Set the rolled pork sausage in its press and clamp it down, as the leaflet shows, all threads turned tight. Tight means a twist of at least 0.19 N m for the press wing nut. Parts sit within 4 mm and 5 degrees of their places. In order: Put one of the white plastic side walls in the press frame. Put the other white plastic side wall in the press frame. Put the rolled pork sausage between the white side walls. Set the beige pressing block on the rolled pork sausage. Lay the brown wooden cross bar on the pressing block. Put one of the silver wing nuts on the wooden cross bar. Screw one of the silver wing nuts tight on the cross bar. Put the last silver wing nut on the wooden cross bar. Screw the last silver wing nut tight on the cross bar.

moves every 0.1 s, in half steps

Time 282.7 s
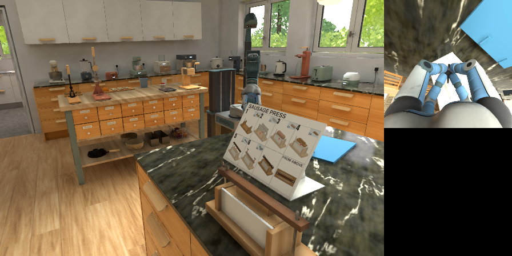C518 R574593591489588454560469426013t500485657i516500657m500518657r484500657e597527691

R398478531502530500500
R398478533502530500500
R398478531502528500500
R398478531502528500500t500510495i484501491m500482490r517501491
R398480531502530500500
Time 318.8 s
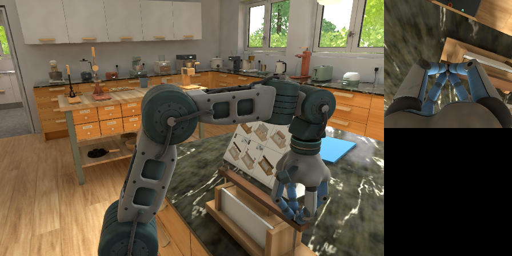C518 R563596379500600500499500600014t500483656i516500656m500516656r484500656e493529363

R500498498500548500500
R500498500500546500500i490500495m500490495r510500495
R500500500500548500500t500504498i492500496m500491496r508500496
R500500500500548500500i491500495m500490495r509500495
R500498500500548500500t500505497i489500494m500489494r510500494
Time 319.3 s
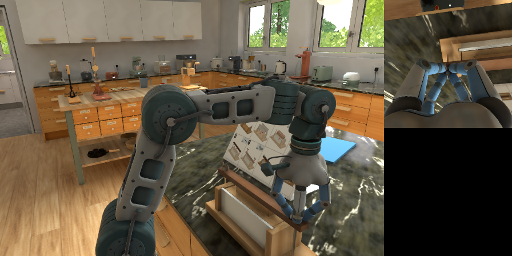C518 R563596379500600500541500591015t500482656i516500656m500516656r484500656e493530363

R500498498500548500500t500507497i488500494m500488493r512500494
R500498498500546500500i487500493m500487492r513500493
R500498498500536500500t500508496i486500493m500486492r514500493
R500500500500484500500
hold
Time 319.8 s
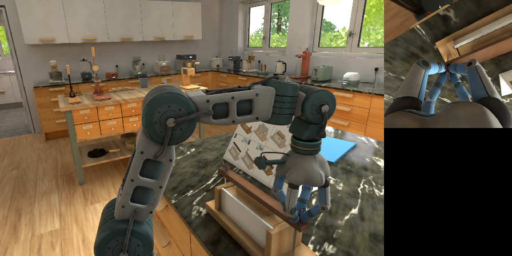C518 R564596379500600500560500580015t500482656i516500656m500516656r484500656e493530364

hold
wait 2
Rt500504498i493500496m500493496r507500496
Rt500501500i501500500m500499500r499500500
Rt500498500i502500500m500502500r498500500
Rt500496500i504500500m500504500r496500500
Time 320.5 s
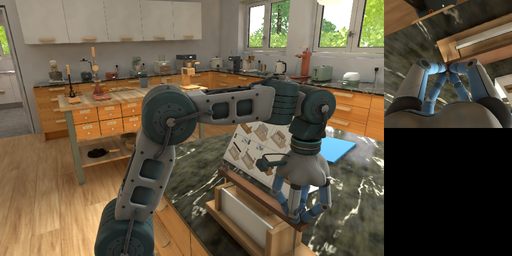C518 R564596379500600500556500583017t500481656i518500656m500518656r482500656e493530364

Rt500492500i509500500m500509500r492500500
Rt500490501i509500501m500511501r491500501
Rt500493501
Rt500498501m500504501
R498500500500492500500r498500501
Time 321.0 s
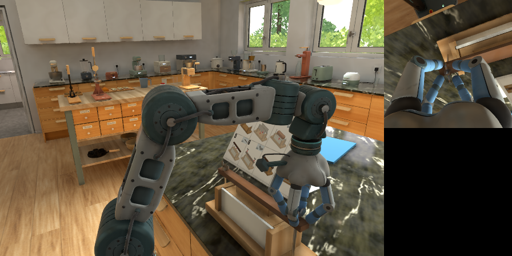C518 R564596379500600500556500583038t500472657i527500657m500528657r473500657e493530364

R498498500500478500500
R498498498500474500500t500509500i496500500m500490500r504500500
Rt500504500r505500500
R500500500t500505500m500495500r505500500
Rt500504500i496500500m500497500r504500500
